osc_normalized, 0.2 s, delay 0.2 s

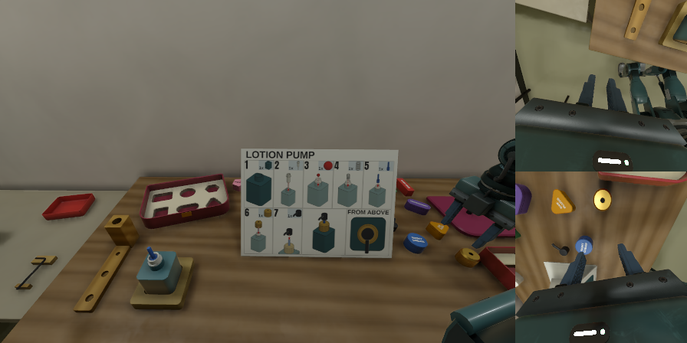R 294 -570 127, 1 1 -100, -100 -4 -1, 59. L 349 399 213, 0 -1 -100, -27 -96 1, 22. Base. Head -15 34. Camera 114 -23 512, 80 -21 -57, -26 -97 0

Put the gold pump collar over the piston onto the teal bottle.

[-0.033, -0.141, -0.142, 0.003, -0.009, -0.134, -0.07, 0.000, 0.000, 0.000, 0.000, 0.000, 0.000, 0.60, 0.000, 0.000, 0.000, 0.000, 0.000]
